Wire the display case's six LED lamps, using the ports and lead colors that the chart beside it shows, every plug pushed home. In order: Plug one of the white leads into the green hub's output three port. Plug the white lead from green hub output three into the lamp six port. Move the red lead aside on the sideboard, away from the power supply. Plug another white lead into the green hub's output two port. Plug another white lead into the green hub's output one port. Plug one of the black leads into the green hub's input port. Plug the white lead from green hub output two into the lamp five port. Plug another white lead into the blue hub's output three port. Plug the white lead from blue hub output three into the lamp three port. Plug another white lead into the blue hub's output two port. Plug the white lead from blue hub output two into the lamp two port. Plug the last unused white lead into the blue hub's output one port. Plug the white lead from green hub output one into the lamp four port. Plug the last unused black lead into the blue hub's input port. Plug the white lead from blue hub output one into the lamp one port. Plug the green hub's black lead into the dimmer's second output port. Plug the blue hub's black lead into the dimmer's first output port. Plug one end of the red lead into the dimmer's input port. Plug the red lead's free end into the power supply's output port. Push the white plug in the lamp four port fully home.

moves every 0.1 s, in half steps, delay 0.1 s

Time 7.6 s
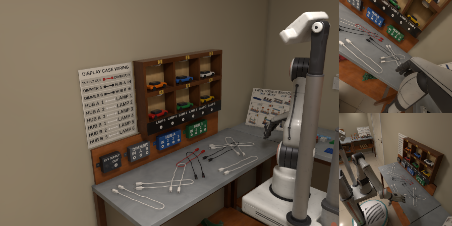C518 R650673650500600500434500575136t521485675i530648677m506649678r482650673l460647646e634554553

hold
Ri499500500m500498500
Ri497500500m500473498r500485502l500497502
Ri494500500m501437479r501441491l502469509
Ri493500499m502422446r502416458l509424494
Rm503443439r503428424l511413455
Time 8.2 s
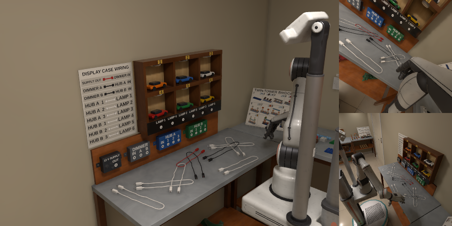C518 R650673650500600500434500575111t521484675i524647677m507586656r483591662l463611655e634554553

Rm502476455r501466433l506444432
Rm501495482r501493464l502483451
Rm500498491r501500491l501500480
Ri499501500m500500494r501500497l501501493
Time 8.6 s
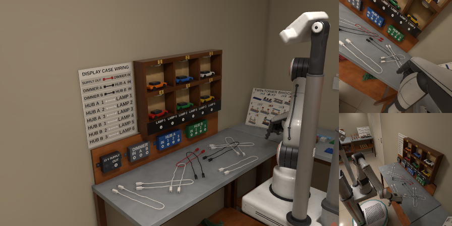C518 R650673650500600500434500575097t521484675i522643678m508562610r485557596l469554590e634554552

R483498504499504502500t500506501i499496500m500500495
R458498514496512509500t500511501i500490500
R430496524493522514500t500513501i500488500l500501499
R408496529493530520500t500513500i500489500
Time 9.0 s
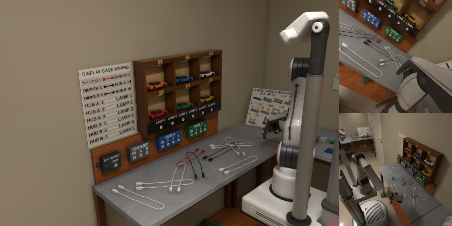C518 R642673653494600497441499581082t522495676i522633678m508562606r486557594l470555585e632554553

R393494533493534522500t500513500i500488500
R387494536492534525500t500513500i500488500
R385494535492534525500t500513500i500489500
R389496534492534525500t500512500i500488495
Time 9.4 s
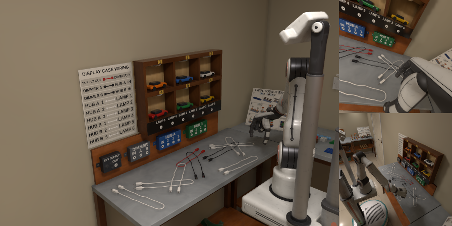C518 R617672661476597493463498593059t522511677i521619678m508562606r486557594l469556585e629554553

R398494529493532522500t500510499i500488489
R416494525495528520500t500509494i501488482
R434494518496522516500t500510486i502489483
R452496514499516511500t500509484i502490489
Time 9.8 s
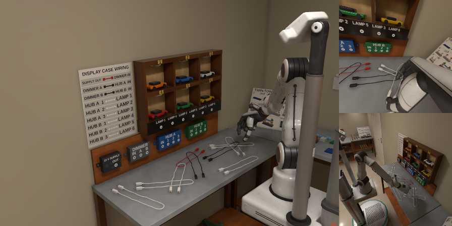C518 R597671666461592493483501599036t522525671i523602660m508562606r486557594l469556585e626554555

R473496507500510508500t500503491i502490496
R490498500t501505491i501490500
Rt502510494i501490500
R500498500t502511494i500495500
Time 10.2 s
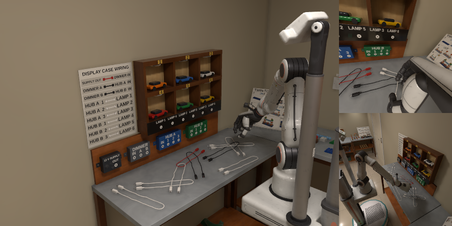C518 R593670667458590494488500599022t523533657i525590657m509562605r486557594l469556585e626554555

Rt501509498i500496500
Rt501505500i500498500
Rt500504500i500499499
Rt500503498i501493497m500500498r500501498l501500498
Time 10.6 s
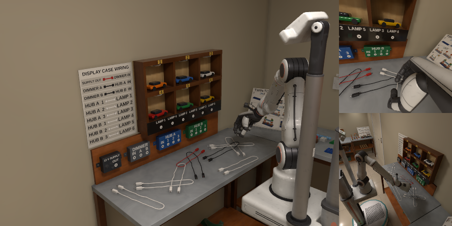C518 R593670668458590495488500599011t524542655i525587657m509562605r486557594l469556585e626554555

Rt500501500i500499500m500500501r500501500l501500500
Ri500499500m500500501
Rt501507498i501495498m500500499r500500498l500500499e500508492
Rt500502500i500501500m500501500r500500501l500500501e499514488
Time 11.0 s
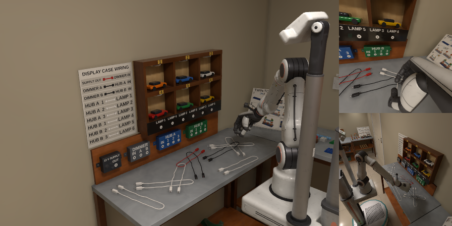C518 R593670668458590495488500599007t524545654i525585656m509561605r486557593l470556584e626554555

R500496498t500503499i500499499r500499500l500500499e499516486
Rt500499502i499504502r500500502l500500501e499516486
Rm500500501e499522486
Re498526484
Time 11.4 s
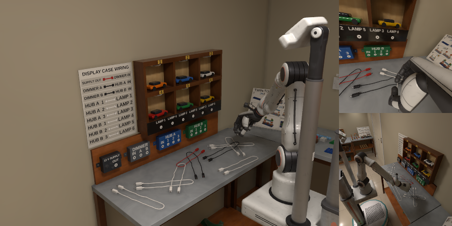C518 R593670668458590495488500599006t525547655i525586657m509562605r486557594l469556585e625559552

Rl501500500e500528482
Re500530482
Re500532482
Re500536482
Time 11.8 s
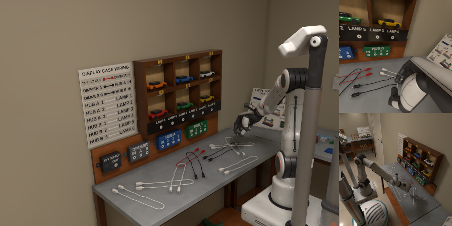C518 R593670667458590495488500599006t525547655i525587657m509562605r486557594l470556585e625565548

Re500538482
Re500538482
Re500538484
R500498500e499538486
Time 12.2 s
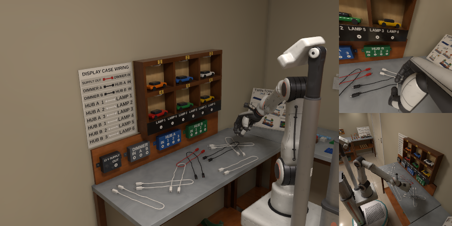C518 R593670667458590495488500599006t525547655i525587657m509562605r486557594l470556585e625573544

Re499540486
Re499540486
Re499540488
Re499540488
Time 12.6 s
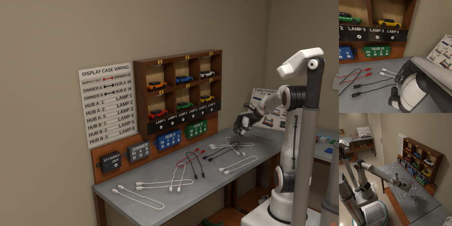C518 R593670667458590495488500599006t525547655i525587657m509562605r486557594l470556585e625582540

Re500540490
Re500540490
Re500540492
R500500500e500540492
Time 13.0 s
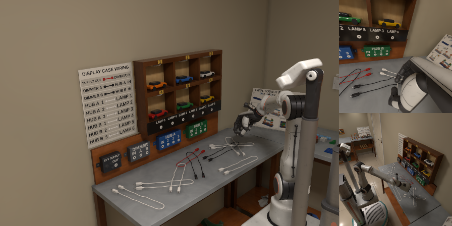C518 R593670667458590495488500599006t525547655i525587657m509562605r486557594l470556585e625591538

Re500542494
Re500542494
Re500540494
Re499540496
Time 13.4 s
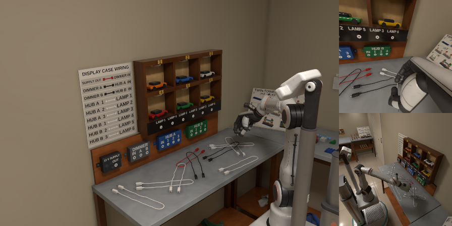C518 R593670668458590495488500599006t525547655i525587657m509562605r486557594l470556585e625600536

Re500536498
R500500500e500528498
Re500522500
Re500520500
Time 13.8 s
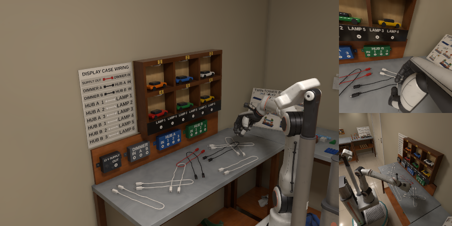C518 R593670668458590495488500599006t525547655i525587657m509562605r486557594l470556585e625607536

hold
Re500512500
hold
hold
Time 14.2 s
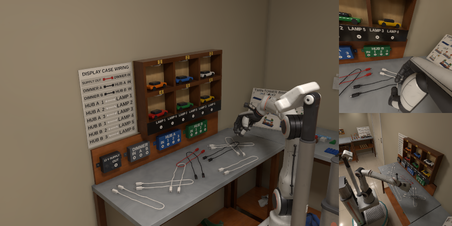C518 R593670667458590495488500599006t525547655i525587657m509562605r486557594l470556585e625609536

hold
hold
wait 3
R487516515500498500500t500495500i499505500
R474534535499496502500t499489501i499511500
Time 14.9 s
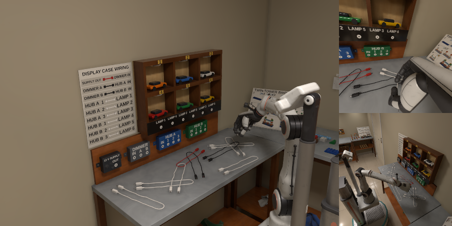C518 R593670668458590495487500599006t525547655i525587657m509562605r486557594l470556585e625609537

R460554555497494505500t498484502i498515502
R450562566498494507500t496483511i497517512
R446568571500496506500t497486516i497515517
R446568571502498508500t499491515
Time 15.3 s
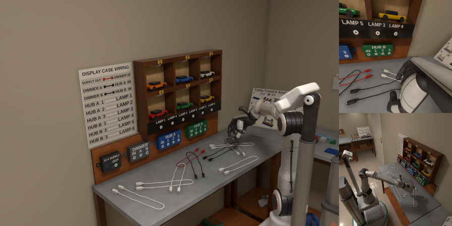C518 R583682680455589490482502598034t522529662i522606665m509562605r486557594l470556585e624611555

R453560561504498507500t500496508i500503506
R463546548503500505500t499497503
R472532536503502505500t500498501
R481522523t500499500
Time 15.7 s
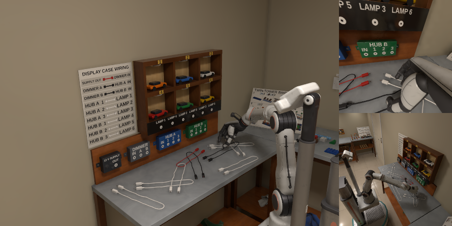C518 R573694693452587488480502598044t521521674i521612675m509562605r486557594l470556585e622616569

R493510512
Rt500501499
Rt498501500
hold
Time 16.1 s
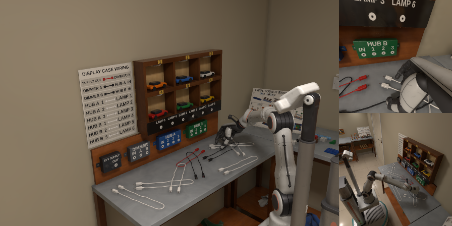C518 R571697695451587490481501598044t521521674i521612675m509562605r486557594l470556585e622616571

R500498498t498502500
hold
R499496496
hold
hold
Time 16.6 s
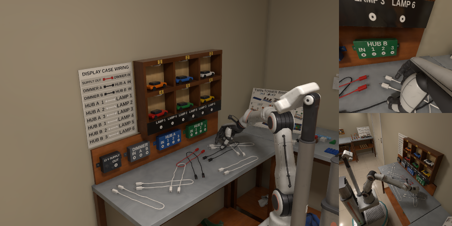C518 R571697695451587490481500598042t519523674i521612675m509562605r486557594l470556585e622616570

hold
R485500483
R469502466
R461502458502502500500
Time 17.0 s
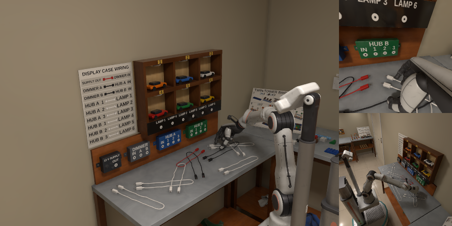C518 R568697692451587490481500598042t519523674i521612675m509562605r486557594l470556585e621615568

R466502463
R480506476
R494510491
R499514496
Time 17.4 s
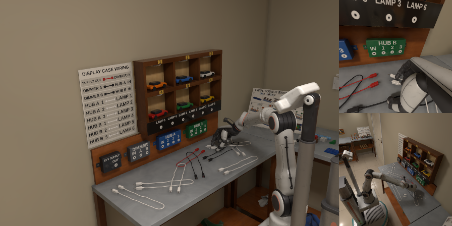C518 R563698687451587492482499598042t519523674i522610675m509562605r486557594l470556585e621613563

R500512498
R500504500
hold
Rt500501499
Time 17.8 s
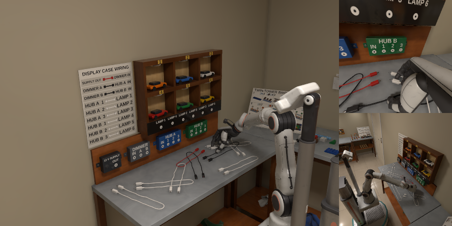C518 R563699687451587491482500598042t519523674i521611675m509562605r486557594l470556585e620614564

Rt499501499
hold
Rt499503498
R501500498t499504498
R501502496t500506498
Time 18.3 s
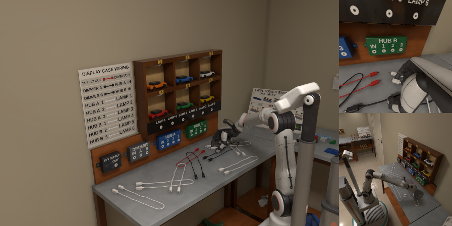C518 R563700686451587491482500598040t519526671i522611675m509562605r486557594l470556585e620614564

R502500491t503502500
R501502489t503498502
R503502487t502496502
R502502485
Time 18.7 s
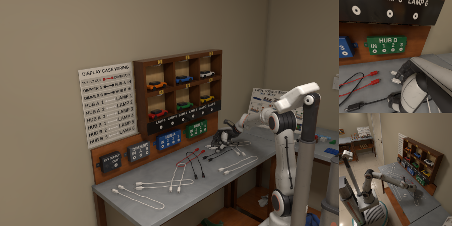C518 R563700685451587492482499598040t521526672i522613675m509562605r486557594l470556585e621613562

R503502481t498498501i499497500
R504502476
R504502474t498497500
R504504474t498496500i500498500
